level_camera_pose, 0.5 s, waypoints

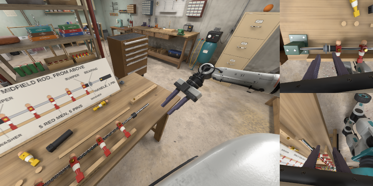R 144 397 316, -65 70 -29, 42 1 -91, 46. L -450 388 -104, 10 99 -9, 61 1 80, 42. Base. Head -25 42. Camera 1353, 0 67 74, 100 0 0
R536599329435570471542501409046 L387597224510599491561501580042 B500500500 E500500

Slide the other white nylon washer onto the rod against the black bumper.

R536599329435570470543501410046 B501500409
